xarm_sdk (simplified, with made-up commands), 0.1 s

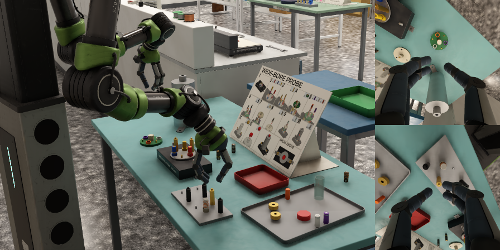R 305 -222 859, 0 0 -100, -69 72 -1, 19, tips 0 -19 146, 12 18 147, -12 18 146. L 477 326 988, 0 0 -100, -26 97 0, 25, tips 0 22 146, 12 -20 147, -12 -20 147. Base. Camera -549 -1254 1511, 56 75 -34, 79 -61 -5
right.set_servo_cartesian([305.0, -222.3, 859.5, -179.7, 0.1, -136.2])
right.set_gripper_position(130)
right.move_thumb(0.0, -18.7, 145.8)
right.move_index(11.5, 17.8, 147.0)
right.move_middle(-11.5, 17.6, 146.4)
left.set_servo_cartesian([477.2, 326.2, 988.3, -180.0, 0.0, -164.9])
left.set_gripper_position(167)
left.move_thumb(0.0, 21.5, 145.7)
left.move_index(11.5, -20.3, 146.6)
left.move_middle(-11.5, -20.3, 146.6)
base.move(0.0, 0.0, 0.0)

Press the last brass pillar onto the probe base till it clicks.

right.set_servo_cartesian([305.0, -222.1, 859.5, -179.7, 0.1, -136.2])
right.set_gripper_position(131)
right.move_thumb(0.0, -19.5, 145.7)
right.move_index(11.5, 17.7, 147.1)
right.move_middle(-11.5, 18.3, 147.2)
left.set_servo_cartesian([477.3, 326.3, 988.1, -180.0, 0.0, -164.9])
left.move_thumb(0.0, 21.8, 145.8)
left.move_index(11.5, -20.6, 146.7)
left.move_middle(-11.5, -20.6, 146.7)
base.move(0.1, -0.1, 0.0)
